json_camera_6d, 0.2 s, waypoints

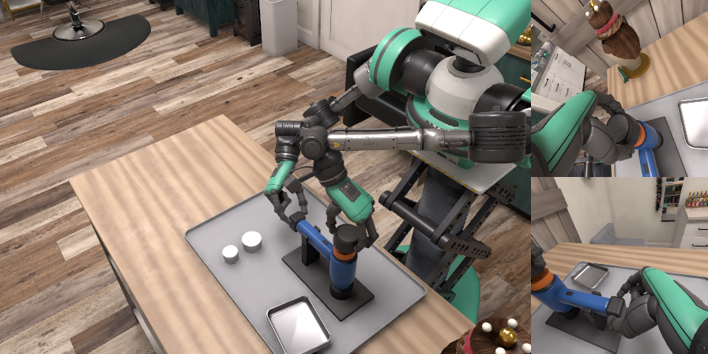R 75 94 1127, 46 89 5, -80 44 -41, 22, tips 14 21 124, 14 71 125, 6 45 63, -10 43 56, -22 42 51. L 173 127 964, 2 73 68, -77 -42 48, 52, tips 15 -13 124, 24 -79 126, 6 -81 125, -10 -43 56, -22 -42 51. Base. Camera 957, -6 -75 -66
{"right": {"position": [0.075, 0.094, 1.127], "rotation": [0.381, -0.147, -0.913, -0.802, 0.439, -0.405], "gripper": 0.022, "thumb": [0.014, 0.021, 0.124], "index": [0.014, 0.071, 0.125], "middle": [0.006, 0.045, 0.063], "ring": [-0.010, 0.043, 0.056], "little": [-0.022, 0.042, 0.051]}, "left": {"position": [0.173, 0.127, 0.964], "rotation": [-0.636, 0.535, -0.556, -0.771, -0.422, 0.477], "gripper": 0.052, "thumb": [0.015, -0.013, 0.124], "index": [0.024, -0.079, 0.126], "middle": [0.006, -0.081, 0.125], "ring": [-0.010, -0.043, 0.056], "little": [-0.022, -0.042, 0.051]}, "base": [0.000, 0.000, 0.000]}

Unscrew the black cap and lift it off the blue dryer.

{"right": {"position": [0.072, 0.080, 1.116], "rotation": [0.371, -0.141, -0.918, -0.812, 0.430, -0.394], "gripper": 0.028, "thumb": [0.014, 0.015, 0.124], "index": [0.014, 0.077, 0.125], "middle": [0.006, 0.045, 0.065], "ring": [-0.010, 0.042, 0.057], "little": [-0.021, 0.041, 0.051]}, "left": {"position": [0.192, 0.117, 0.949], "rotation": [-0.649, 0.502, -0.571, -0.754, -0.528, 0.392], "gripper": 0.037, "thumb": [0.016, -0.035, 0.121], "index": [0.023, -0.069, 0.125], "middle": [0.006, -0.070, 0.123], "ring": [-0.010, -0.043, 0.055], "little": [-0.021, -0.041, 0.051]}, "base": [0.000, 0.000, 0.000]}
